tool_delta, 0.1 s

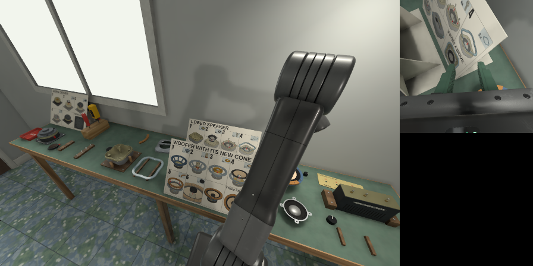R 326 489 593, -46 78 41, 66 -1 76, 38. Base. Camera 758, 0 59 81, 100 0 0

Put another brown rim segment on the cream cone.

R526486511511497485500 B500500500
